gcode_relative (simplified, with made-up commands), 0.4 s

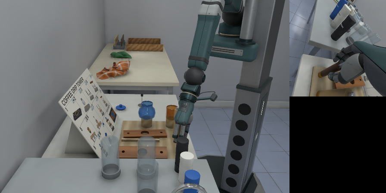R -7 614 109, 0 0 -100, -9 100 0, 32, tips 15 23 124, 24 70 125, 6 71 125. Base. Camera -367 1358 600, 54 -75 -37, -81 -59 2

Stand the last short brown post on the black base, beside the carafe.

G91 G1 X0.0 Y0.0 Z0.0 A0.0 B0.0 C0.0 S23.2
M100 (thumb) -0.1 4.3 -0.1
M100 (index) 0.0 -5.1 0.0
M100 (middle) 0.0 -3.9 0.0
